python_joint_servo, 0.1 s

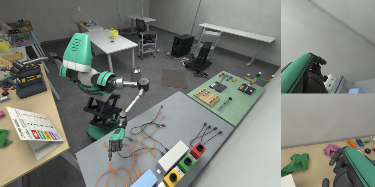R joints 75 112 -44 125 75 -74 96, 437 -468 1109, 45 21 -87, 43 -90 0, 21, tips 17 22 106, 17 72 107, 7 44 75, -10 40 66, -22 39 60. L joints 92 113 -88 121 8 -24 69, 503 540 1044, 64 36 -68, -74 1 -68, 72, tips 15 12 123, 15 -106 124, 6 -43 75, -10 -40 66, -21 -39 60. Torso joints 213. Base. Camera 697 756 1748, -69 -27 -68, -38 92 2
right.servo_j([1.301, 1.948, -0.761, 2.182, 1.314, -1.284, 1.667])
right.gripper.move(0.021)
right.move_thumb(0.017, 0.022, 0.106)
right.move_index(0.017, 0.072, 0.107)
right.move_middle(0.007, 0.044, 0.075)
right.move_ring(-0.010, 0.040, 0.066)
right.move_little(-0.022, 0.039, 0.060)
left.servo_j([1.606, 1.968, -1.531, 2.106, 0.136, -0.425, 1.209])
left.gripper.move(0.072)
left.move_thumb(0.015, 0.012, 0.123)
left.move_index(0.015, -0.106, 0.124)
left.move_middle(0.006, -0.043, 0.075)
left.move_ring(-0.010, -0.040, 0.066)
left.move_little(-0.021, -0.039, 0.060)
torso.move(0.213)
base.move(0.000, 0.000, 0.000)

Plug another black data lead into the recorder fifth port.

right.servo_j([1.298, 1.948, -0.766, 2.183, 1.310, -1.280, 1.670])
right.move_thumb(0.016, 0.022, 0.106)
right.move_index(0.016, 0.072, 0.107)
right.move_little(-0.021, 0.039, 0.060)
left.servo_j([1.505, 1.980, -1.511, 2.041, -0.141, -0.126, 0.986])
left.gripper.move(0.071)
left.move_index(0.015, -0.105, 0.123)
torso.move(0.214)
